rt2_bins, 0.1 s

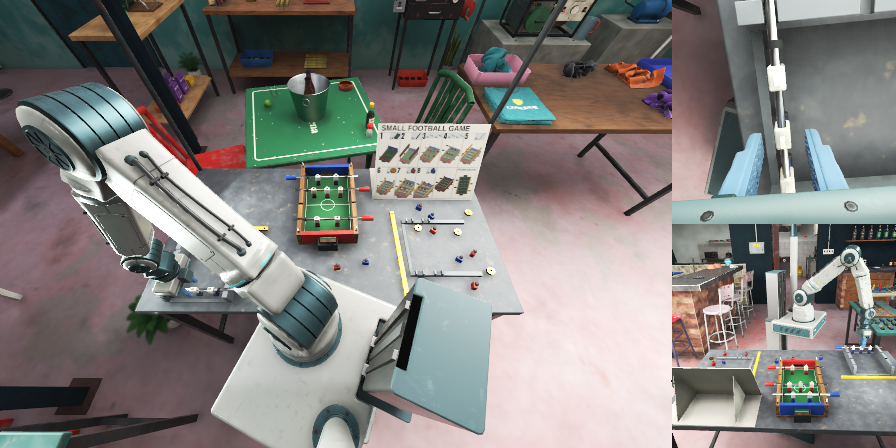R 469 18 74, 0 0 -100, 38 -92 0, 35. Base. Head -67 56. Camera -47 85 813, 21 -51 -83, -92 -39 0

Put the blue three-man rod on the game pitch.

0 128 128 125 128 128 128 173 128 128 128 128 128
